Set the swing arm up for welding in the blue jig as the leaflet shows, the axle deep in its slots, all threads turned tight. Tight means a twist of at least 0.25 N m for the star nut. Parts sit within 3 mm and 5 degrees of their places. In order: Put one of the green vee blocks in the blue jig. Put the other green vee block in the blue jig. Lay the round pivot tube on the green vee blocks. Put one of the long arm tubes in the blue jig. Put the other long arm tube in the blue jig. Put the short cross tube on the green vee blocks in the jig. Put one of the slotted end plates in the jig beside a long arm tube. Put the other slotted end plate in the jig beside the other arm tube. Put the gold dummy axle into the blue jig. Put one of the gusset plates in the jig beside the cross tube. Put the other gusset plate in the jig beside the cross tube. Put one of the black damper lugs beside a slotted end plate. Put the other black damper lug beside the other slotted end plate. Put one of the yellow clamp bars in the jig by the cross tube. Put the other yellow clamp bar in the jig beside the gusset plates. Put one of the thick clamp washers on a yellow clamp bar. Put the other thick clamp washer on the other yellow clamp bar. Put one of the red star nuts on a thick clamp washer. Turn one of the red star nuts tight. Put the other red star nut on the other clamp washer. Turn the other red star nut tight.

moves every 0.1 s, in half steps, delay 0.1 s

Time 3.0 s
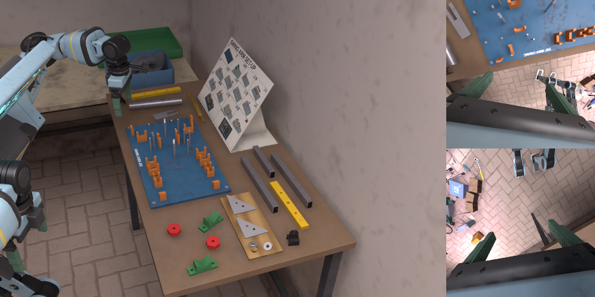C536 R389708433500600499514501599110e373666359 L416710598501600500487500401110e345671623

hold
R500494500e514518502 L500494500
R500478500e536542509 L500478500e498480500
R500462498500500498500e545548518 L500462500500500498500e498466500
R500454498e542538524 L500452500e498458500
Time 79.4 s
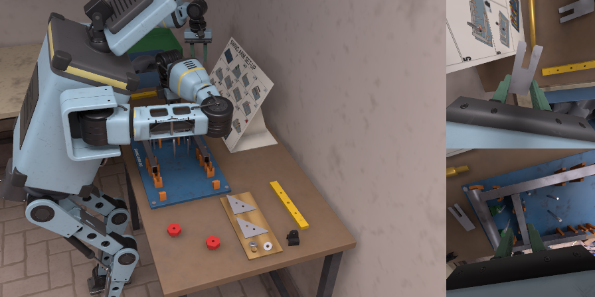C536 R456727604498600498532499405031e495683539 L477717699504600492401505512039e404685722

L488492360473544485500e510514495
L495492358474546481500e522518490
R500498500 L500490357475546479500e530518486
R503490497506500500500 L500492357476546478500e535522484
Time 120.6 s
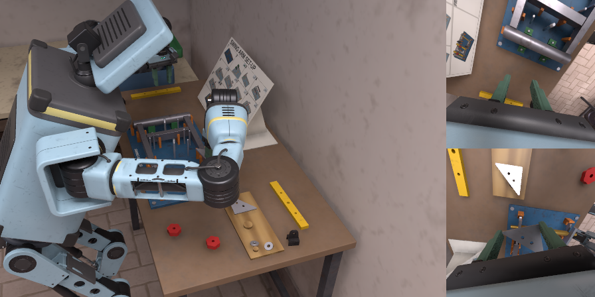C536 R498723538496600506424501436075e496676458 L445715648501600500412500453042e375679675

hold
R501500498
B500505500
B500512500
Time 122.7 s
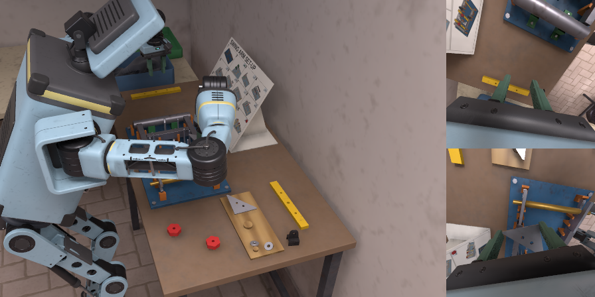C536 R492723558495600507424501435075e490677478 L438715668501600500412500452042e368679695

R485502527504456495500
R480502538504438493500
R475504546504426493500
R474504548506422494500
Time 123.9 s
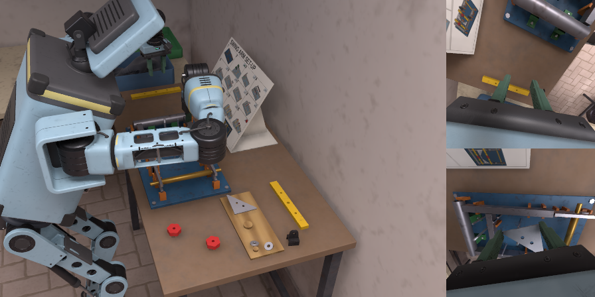C536 R476725587496599510572509431075e489679506 L438715668500600500412500452042e368679695

R474508548505420491500
R474510548506420489500
R473512550506420489500
R474516548506422489500
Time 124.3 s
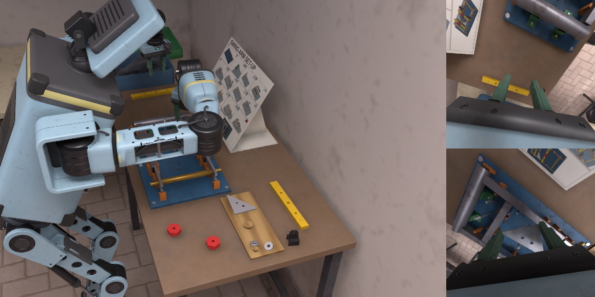C536 R471727596497599511597505477075e487680516 L438715668500600500412500452042e368679695

R475526546505426491500
R476534541505434491500
R486540525504456495500
R495538509503482499500
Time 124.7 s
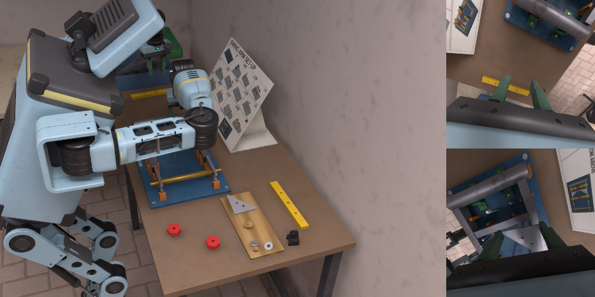C536 R466735606497599512595499530075e484684524 L438715668501600500412500452042e368679695

R499524502501496498500
R500510500
R500504500500500500500
R500502500
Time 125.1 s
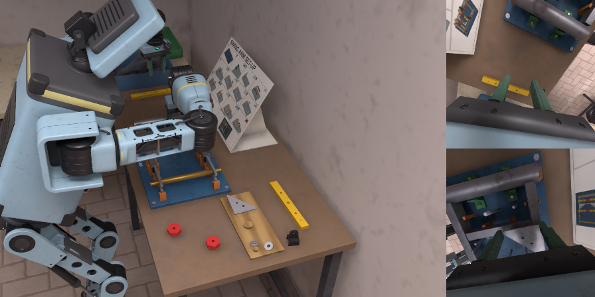C536 R466738606498599512595498532075e484686524 L438715668501600500412500452042e368679695

hold
R500500500
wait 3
R504500501498500499500
R503502503
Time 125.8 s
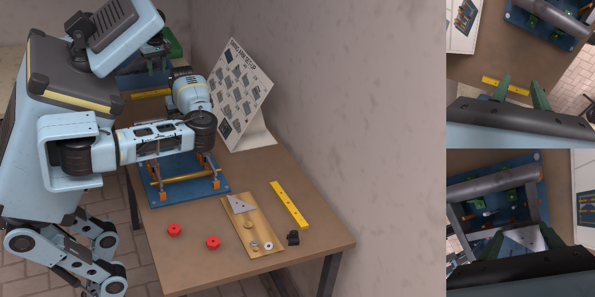C536 R466738606497599512595499532075e484686524 L438715668501600500412500452042e368679695

R501506503
R500508500
R500510500
R500510500
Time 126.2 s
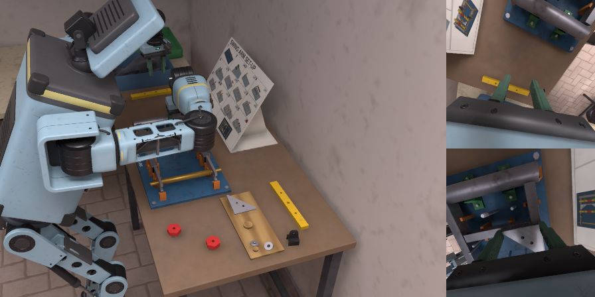C536 R466740607497599512595499532075e483687525 L438715668501600500412500452042e368679695

R500508500
R500506500
hold
hold
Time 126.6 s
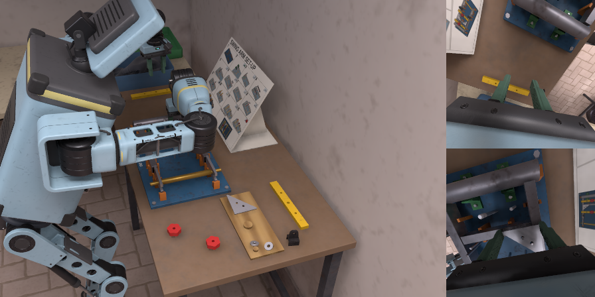C536 R466742607497599512595499532075e483688525 L438715668501600500412500452042e368679695

hold
R500500500500500500511
hold
hold
hold
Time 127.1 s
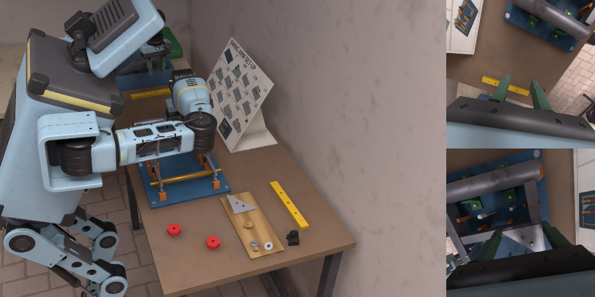C536 R466742607497599512595499532086e483688525 L438715668501600500412500452042e368679695

R500492500
R500476500
R505454491499498497500
R512432475499494497500
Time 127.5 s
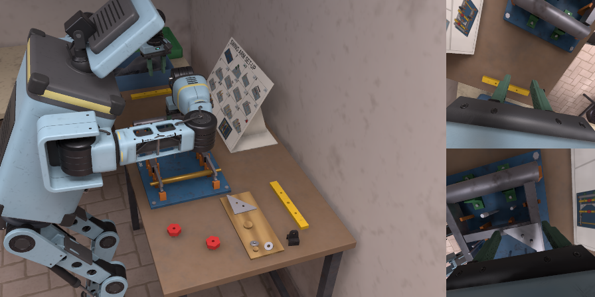C536 R467736606498599511595498532086e484685524 L438715668501600500412500452042e368679695

R528434444498488499500
R550456411497482497500
R563480388497478497484
R566492380495478496500
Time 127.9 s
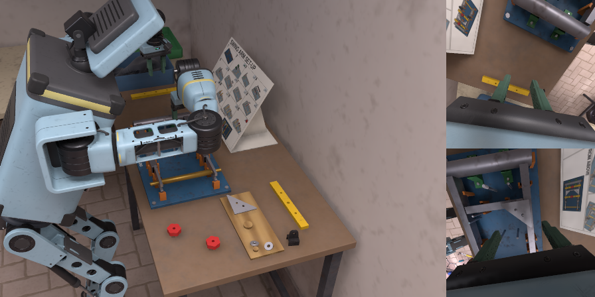C536 R476726589499600509590497543079e489680508 L438715668501600500412500452042e368679695

R566498380495476496500e514494383
R565500382494476498500e506494384
R566500380494478498500
R566498380495478496500
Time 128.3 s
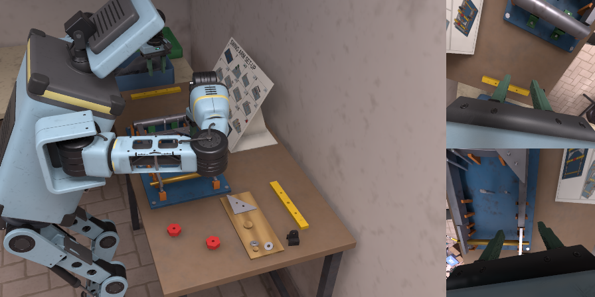C536 R490726563499600506581497558070e490679483 L438715668501600500412500452042e368679695

R566498380495476496500
R566498380494476498500
R565504382494476498500
R565510382494478498500e468498416
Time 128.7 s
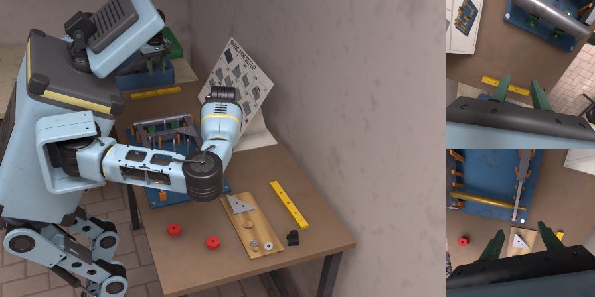C536 R503726537500600502569498572070e485680462 L438715668501600500412500452042e368679695

R560530391494480498500
R553554408494482498500
R536568434496486499500
R519558468
